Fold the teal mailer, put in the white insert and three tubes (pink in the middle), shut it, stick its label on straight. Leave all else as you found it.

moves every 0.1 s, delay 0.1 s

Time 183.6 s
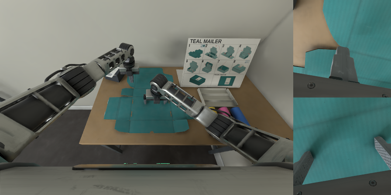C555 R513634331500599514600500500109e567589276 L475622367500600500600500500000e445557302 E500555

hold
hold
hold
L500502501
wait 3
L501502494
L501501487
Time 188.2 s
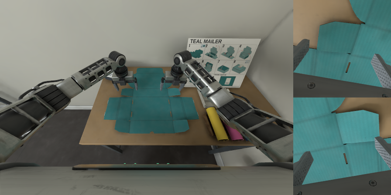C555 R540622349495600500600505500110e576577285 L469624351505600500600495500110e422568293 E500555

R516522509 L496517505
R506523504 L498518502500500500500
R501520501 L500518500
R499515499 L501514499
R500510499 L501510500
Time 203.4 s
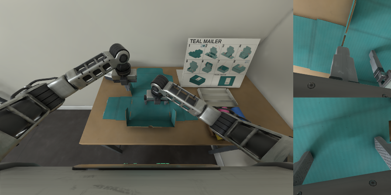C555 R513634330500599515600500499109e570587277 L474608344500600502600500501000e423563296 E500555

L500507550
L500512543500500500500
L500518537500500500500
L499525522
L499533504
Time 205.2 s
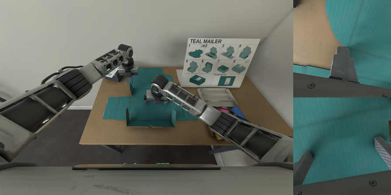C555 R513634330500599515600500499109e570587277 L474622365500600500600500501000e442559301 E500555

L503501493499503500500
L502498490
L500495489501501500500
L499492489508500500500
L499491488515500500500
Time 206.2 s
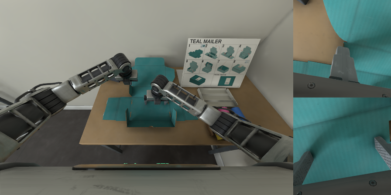C555 R513634330500599515600501500109e570587277 L475613354501591541600500498000e415570288 E500555

L500502479e490501493
L501505479e492501494
L500507479
L500509480
L500510482
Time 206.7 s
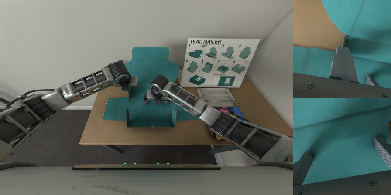C555 R513634330500599515600500500109e570587278 L475613343501590544600500498000e411571285 E500555

L499512483
L499514484
L500514487
L500514491
L499512494499500500500
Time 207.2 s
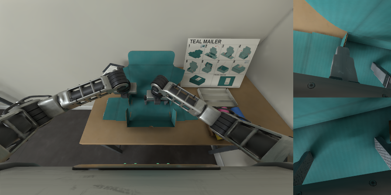C555 R513634330500599515600500500109e570587278 L475615335501590543600500498000e409573282 E500555

L499511496
hold
hold
R503498497503500499460 L499508500
R504480495507501499460
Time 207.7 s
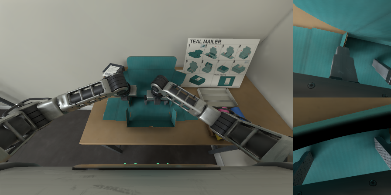C555 R513634330500599515600500500110e571587277 L475616333501590543600499498000e408574281 E500555

R505465495511501500460
R507461493513500500469
R511465490516500500500
R515469486520500500500e528497487
R518475484522500500500
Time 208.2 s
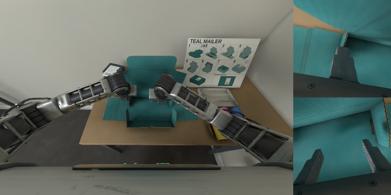C555 R518616325500592539600500499069e582586272 L475616333501590543600499498000e408574280 E500555

R521481483522500500500
R523490485521500500500
R525498487519500500500
R524508489516500500500
R521518491512500500500
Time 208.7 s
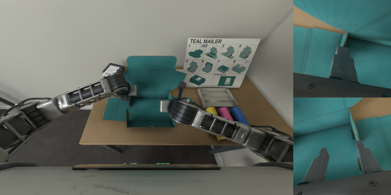C555 R530609316500571571600501499050e600583257 L475616333501590543600500498000e408574280 E500555

R514530492508500499500e516495477
R509536495505500499500e508499484
R504526504e502501495
R502514514499500500500
R500508518495500500500
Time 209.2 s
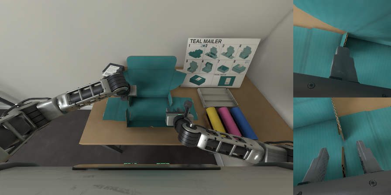C555 R536623315501563578600500499050e604582251 L475616333501590543600500498000e408574280 E500555

R500509516491500500500
R500511513489500500500
R500512512489500500500
R501513511490500500500
R501513511492500500500
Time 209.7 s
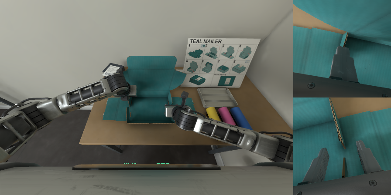C555 R535626322500575567600501500050e602581258 L475616333501590543600499498000e408574281 E500555

R501513510493500499500
R500513510494500499494
R500516511495500500500
R499518511496500500483
R499517507
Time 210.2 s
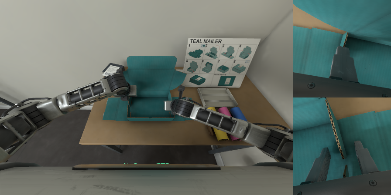C555 R536631328500582557600501499032e598581263 L475616333501590543600499498000e408574281 E500555

R499513502499500500469
R499511500
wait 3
R500510500
hold
hold
L500501500
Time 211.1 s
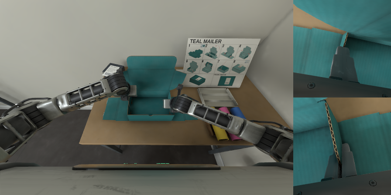C555 R535632330499583555600501500003e598582264 L475616333501590543600499498000e408574281 E500555

L501495499
R500510500501501501500 L496489500498501498500
R500510500501501502500 L488487499495501496500
R500510500501500503500 L478492496491502492500
R500510500501500504500 L472498492488503488500e466484481
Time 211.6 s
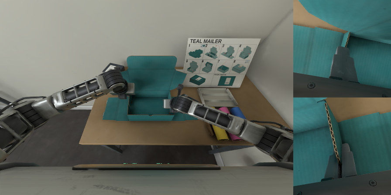C555 R535632330499583555600502499003e598581263 L472612332505592538600496497000e403571279 E500555

R500510500501500504500 L467503490485504485500
R500510500501500504500 L462505489484504483500
R500510500501500504500 L454507492485503482500
R499510500501500504500 L448508495487502481500
L449512497489502483500
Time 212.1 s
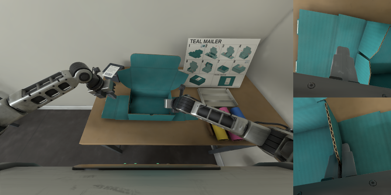C555 R535633330493583555600509500003e600581261 L450614327534593512594466496000e384561263 E500555

L453517497491502485500
L461525498494501490500
L471532499496501494500
L489533499498501497500
L504529500
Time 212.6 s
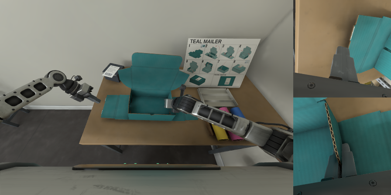C555 R535633330492583555600509500003e601581261 L429626326553585500585447499000e383563258 E500555

L513519500
L517508501
L517502501
L515500501
L509500501
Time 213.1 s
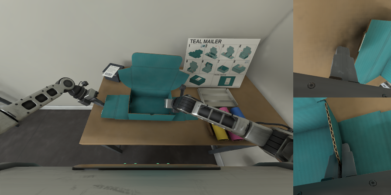C555 R535633330492583555600509500003e600581261 L436632325553585499585447499000e386567260 E500555

hold
hold
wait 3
L500500500
hold
hold
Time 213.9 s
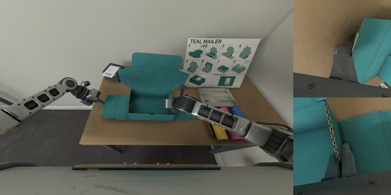C555 R535633330492583555600509500003e600581261 L438632325553585500585447499000e386567260 E500555

hold
R499510500501501499500 L503497501
R499510500501501497500 L507490501
R499510500501501496500 L513473501
R499510500501500496500e495503503 L518460501
R500510500501500496500 L522456501
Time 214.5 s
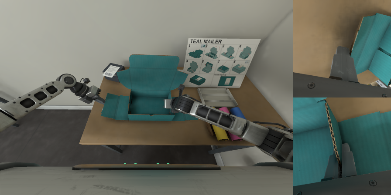C555 R535632330497583555600504500003e599581263 L442622325553585499585447499000e384564260 E500555

R500510500501500496500 L523460501500500500520
L523469501e501493510
L523480502501500499540e503496510
L524492504507500497530
L524500507515500496530
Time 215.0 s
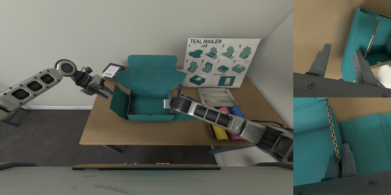C555 R535632330499583555600501500003e598581264 L454607326554584503584446497050e385561264 E500555

L526509510520500496500
L528514511521500497500
L529513508515501499500
L528508505509500500500
L527506504506499502500
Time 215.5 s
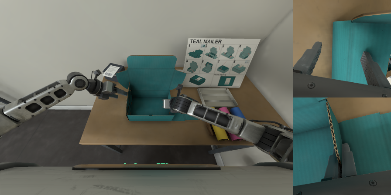C555 R535632330500583555600501499003e598581264 L469612329558577527582446480070e388568262 E500555

L526507502506498504492
L526511496505497507500
L523515490505496510495
L515514497509494513500
L506511507512492516496
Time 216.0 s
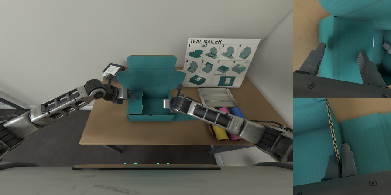C555 R535632330500583556600501499003e598581264 L480617328544580541590461479058e397577265 E500555

L500511509509491517500
L498515504503490517489
L496518500500489517500
L496520498499490516490
L494519498499491516490
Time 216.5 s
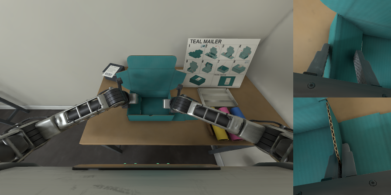C555 R535632330500583556600501499003e598581264 L479623329510584553599492495035e409584269 E500555

L495516498499492514487
L493510500499494510500
L496508500498497506490
L496507500498498504490
L495507500498498503490
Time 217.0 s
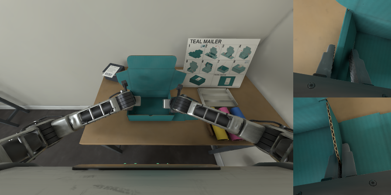C555 R535632330500583556600501499003e598581264 L477625329495584554600505502027e415586271 E500555

L494508500
L494508500498499503500
L493508500498501499500
L492509500498504496500
L492509499498503498490
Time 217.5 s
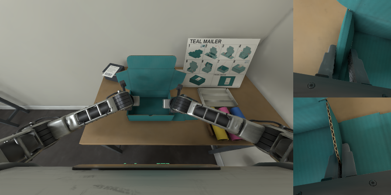C555 R535632330500583556600501499003e597581264 L477625329503584555600498499021e410585268 E500555

R501511500500500499500 L493508499498500501490
L493508499497499503490
L493508499497499503490
hold
L493508499498499504510
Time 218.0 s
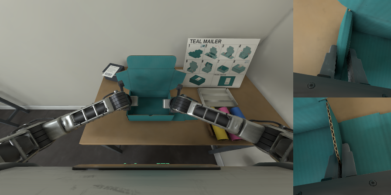C555 R535632330500583556600501499003e597581264 L477625329504584555600496498019e409585268 E500555

L495508499498496508503
L499506500498494511490
L498504501498496509477
hold
L497504501
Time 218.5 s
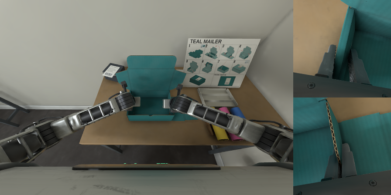C555 R535632330500583555600501500003e598581264 L477626329495584554600504502022e414586270 E500555

L496504501498499503500
L496504501498501499500
L495505501498503496500e487494497
L496505501498503498500
hold
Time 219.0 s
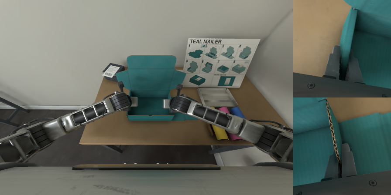C555 R535632330500583555600501499003e597582264 L476626329502584554600498499010e409585268 E500555

L499505501498500500500
hold
L499506501498500499508
L499513501498500500500
L499519501498500501500
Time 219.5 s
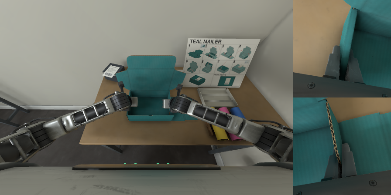C555 R535632330500583555600501499003e597582264 L476627329501584554600499499010e410585268 E500555

L499520501498500501508
L499518500
L498517501
L498520501
L498520501
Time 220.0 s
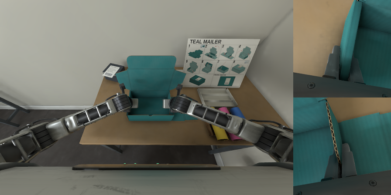C555 R535633330500583555600500499003e597582265 L476631329501586552600500499010e411586268 E500555

hold
L498519502502500500500
hold
hold
R502504496499500499530 L498513502502500500490
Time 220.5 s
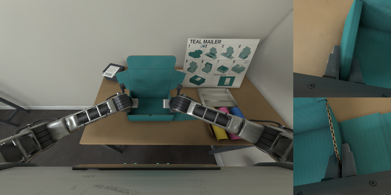C555 R535633330500583555600501499003e597582265 L476631329501586551600500499010e411586268 E500555

R502496492497500499500 L498509502
R501479491 L498503502
R500463492499500500500 L498499502
R501458492494500500500 L498498502
R505460493489500500489
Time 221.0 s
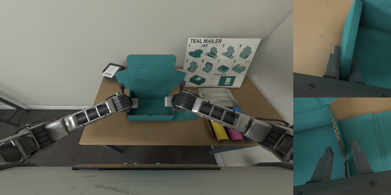C555 R535619325500587550600500499033e600578266 L475630328501585552600500499010e410586267 E500555

R520469499485500500500e510479515
R533481505482500501478 L498501502
R532496512482498510500 L491500508501500499500
R524507516485496520500 L481500514501500498500
R520513519486496524500 L477500517501500496500e481487498
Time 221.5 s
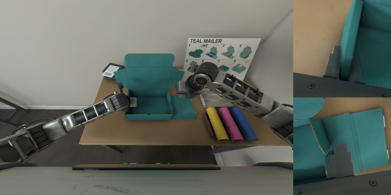C555 R548611329486596522599514501000e608568267 L471630331502585552600499499010e407584266 E500555

R519513520487496524500 L476501517501500496500
R519515518488497523500 L476501517500500496500
R519518514490497520500 L476501517500500496500
R519525510493498514500 L477500517501500496500
R517532506496499508500 L478500516501500497500
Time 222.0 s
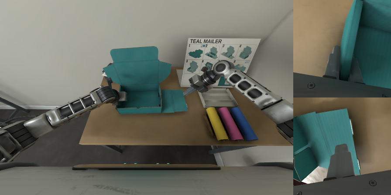C555 R559621337450586502586550500000e607570267 L459630340508585552600492499010e399578265 E500555

R507534502498499503500 L486500510501500498500
R495529501
R487518500
R484507500
R484501500
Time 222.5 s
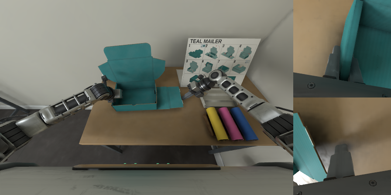C555 R556633338447585500585553500000e602574269 L455630343509585553600490499010e397577265 E500555

R485501500
R491501500
R497500500
hold
hold
hold
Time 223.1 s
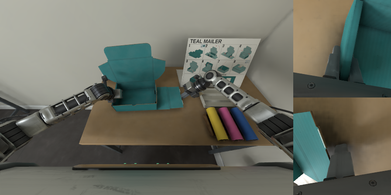C555 R552633338447585500585553500000e601575269 L455630343509585553600490499010e397577265 E500555

hold
R497496500 L500501500500500501500
R493489500 L500501500500500503500
R489474500 L501501500501500504500
R485460500 L502500501501500504500
R479456500 L502500501501500504500
R476460501500500501520 L501500501501500504500
